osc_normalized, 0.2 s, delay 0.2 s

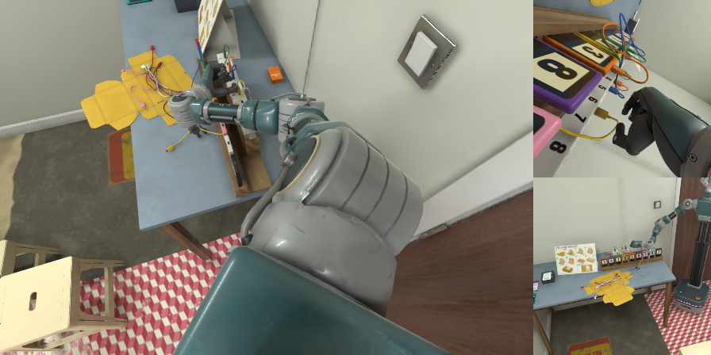R 464 -588 1015, -56 -80 -22, 82 -58 -1, 8, tips 18 31 106, 18 63 108, 7 44 74, -10 40 66, -22 39 59. Base. Head -63 62. Camera 82 -64 1564, 21 -41 -88, -89 -46 0

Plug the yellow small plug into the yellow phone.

[0.038, 0.055, 0.110, 0.228, -0.160, 0.002, 0.84, 0.000, 0.000, 0.000, 0.000, 0.000, 0.000, 0.000, 0.000, 0.000, 0.000, 0.000, 0.000, 0.000, 0.000, 0.000, 0.000, 0.000, 0.000, 0.000, 0.000]
